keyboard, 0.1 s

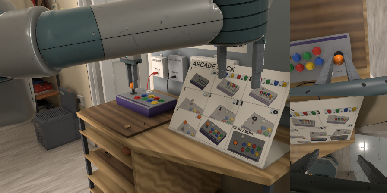R 250 225 794, 0 100 0, 41 0 -91, 128. L -94 389 1405, 0 100 0, -60 0 80, 34. Base. Camera 496, -2 31 95, 100 8 0

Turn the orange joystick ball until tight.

L> e2 x32
